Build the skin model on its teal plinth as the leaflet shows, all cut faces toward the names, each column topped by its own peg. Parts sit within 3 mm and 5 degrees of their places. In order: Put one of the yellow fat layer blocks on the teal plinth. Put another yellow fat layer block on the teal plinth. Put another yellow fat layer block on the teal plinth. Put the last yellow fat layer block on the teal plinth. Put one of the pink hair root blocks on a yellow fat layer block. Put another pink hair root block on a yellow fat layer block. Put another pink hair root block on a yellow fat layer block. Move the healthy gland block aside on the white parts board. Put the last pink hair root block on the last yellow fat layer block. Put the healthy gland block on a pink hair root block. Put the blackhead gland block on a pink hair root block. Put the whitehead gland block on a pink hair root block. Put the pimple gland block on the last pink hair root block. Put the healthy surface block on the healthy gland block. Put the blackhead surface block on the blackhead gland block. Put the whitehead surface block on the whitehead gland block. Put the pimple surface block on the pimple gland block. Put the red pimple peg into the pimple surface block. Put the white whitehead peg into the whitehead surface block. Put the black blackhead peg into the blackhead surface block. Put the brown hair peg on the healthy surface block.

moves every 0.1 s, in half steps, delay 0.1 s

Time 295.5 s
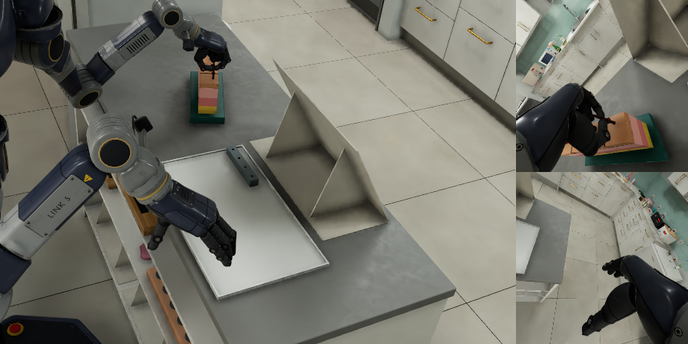C539 R488698447500600500600500499096t515488623i521606624m504606625r487607622l472604602e412696414 L491750673508598515406512470000t517464607i519447608m507457570r490459562l479461556e404749639

L496516500
L498514500
L498512500
hold
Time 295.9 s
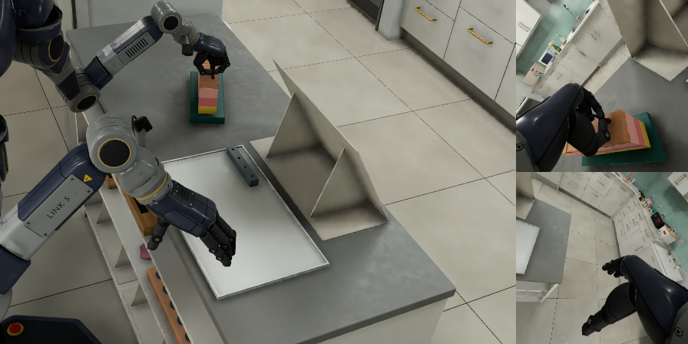C539 R488698447500600500600500499096t515488623i521606624m504606625r487607622l472604602e412696414 L491753672509598516406513470000t517464607i519447608m507457570r490459562l479461556e403751637

hold
hold
Lt500499499i500501499
L500496500t500499500i500501500
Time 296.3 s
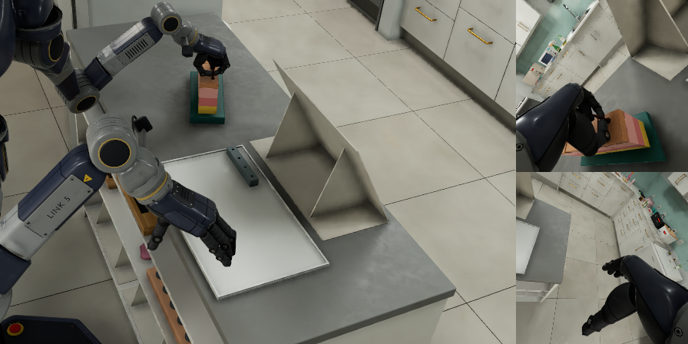C539 R488698447500600500600500499096t515488623i521606624m504606625r487607622l472604602e412696414 L491754672509598515406513470000t517464607i519447608m507457570r490459562l479461556e403752636

Lt500502500i500498500
L498496500t500503500i500497500
Lt500504500i499496500
L498496500t500506500i499492500m500500501r500500501l500500501
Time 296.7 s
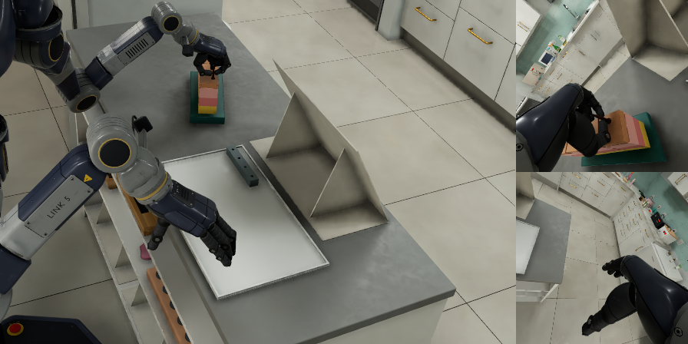C539 R488698447500600500600500499096t515488623i521606624m504606625r487607622l472604602e412696414 L491754672508598515406513470000t517466606i519444608m507457570r490459562l479461556e403752636

L498496500t500503500m500500502r500500502l500500502
L498492500t500501500
L498476500m500500503r500500502l500500502
L496456502r500500502
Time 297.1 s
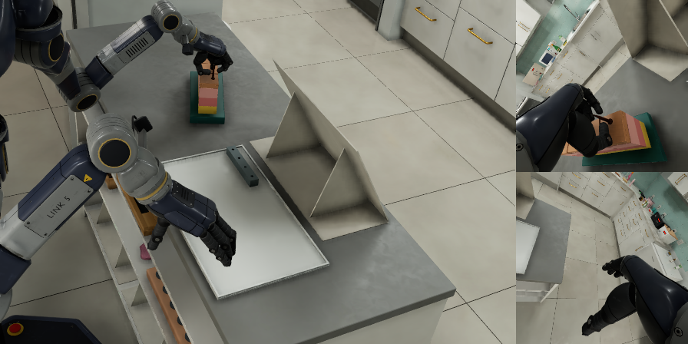C539 R488698447500600500600500499096t515488623i521606624m504606625r487607622l472604602e412696414 L491752672509598515406513470008t517470607i518437608m507457571r490459564l478461558e403751637

L489434513500502502500m500500502
L478424526498504502500t500504500i499496500r500501501e510452549
L459444549494508503500t499511500i498488499
L441472571493512505500t499510501
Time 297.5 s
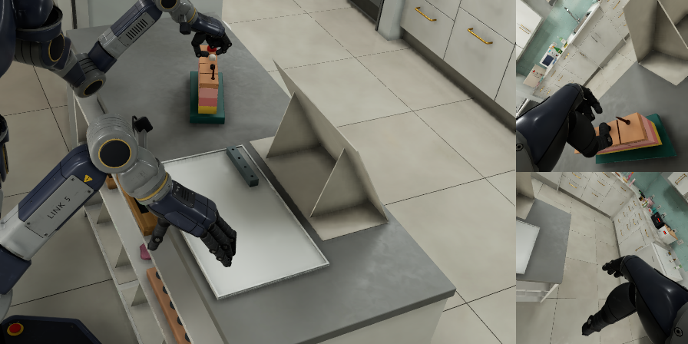C539 R488698447500600500600500499096t515488623i521606624m504606625r487607622l472604602e412696414 L489740675508599515405512471009t517470607i518436608m507457574r490459566l478461559e405744644

L434484580493514505500t499507501
L434486580491512505500t500502500i500498500
L436488581491512505500t500501499
L436488581491514505500
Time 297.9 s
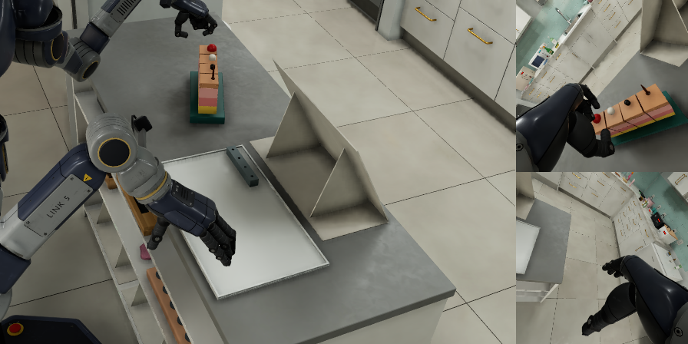C539 R488697447500600500600500499096t515488623i521606624m504606625r487607622l472604602e412696414 L474735693505600508402506480025t516480607i516425607m507457574r490460566l478461559e401737651

L435488578493512505500
L437492575493510505500
L453504558494510503500
L468514537496510504500
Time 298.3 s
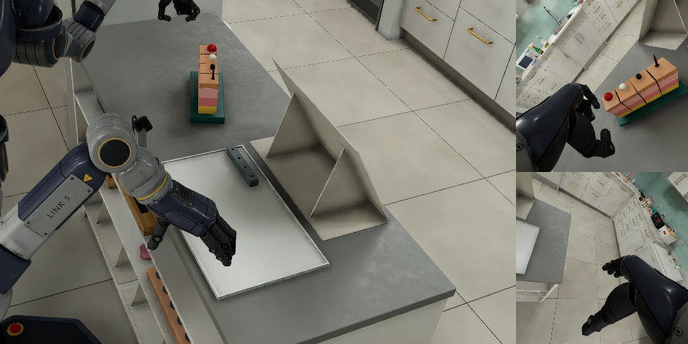C539 R488698447500600500600500499096t515488623i521606624m504606625r487607622l472604602e412696414 L461734710501600502401501489025t516481606i516425608m507457574r490460566l478461559e398727658

L484512517498506502500
hold
hold
hold
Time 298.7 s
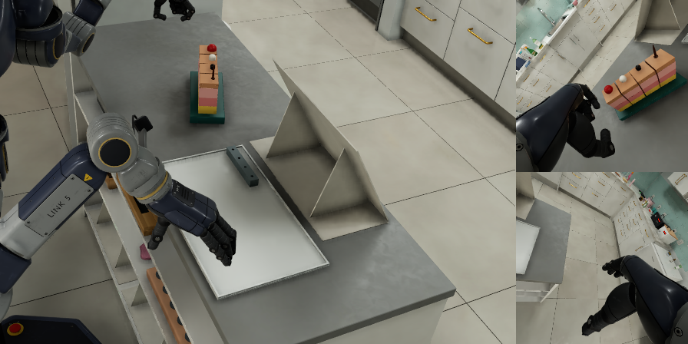C539 R488698448500600500600500499096t515488623i521606624m504606625r487607622l472604602e412696414 L459736713500600500400500493025t516481606i516425608m507457574r490460566l478461559e398723660

hold
hold
hold
hold
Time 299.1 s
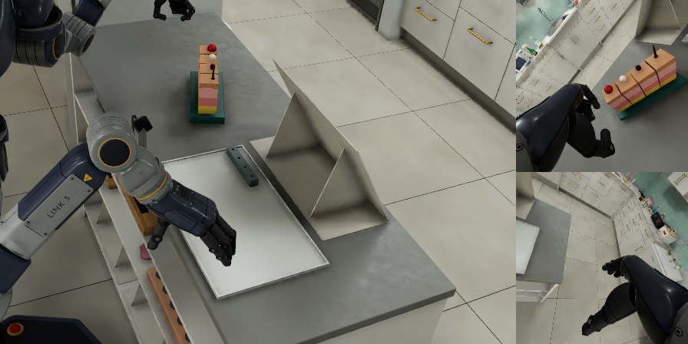C539 R488698447500600500600500499096t515488623i521606624m504606625r487607622l472604602e412696414 L459736713500600500400500493025t516481606i516425608m507457574r490460566l478461559e397724660

hold
hold
hold
hold
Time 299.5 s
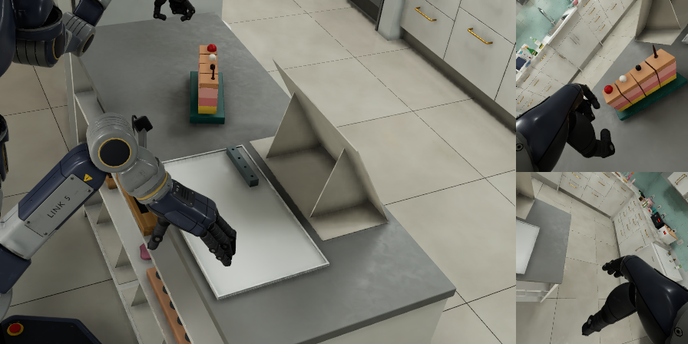C539 R488698447500600500600500499096t515488623i521606624m504606625r487607622l472604602e412696414 L459736713500600500400500493025t516481606i516425608m507457574r490460566l478461559e398724660

done
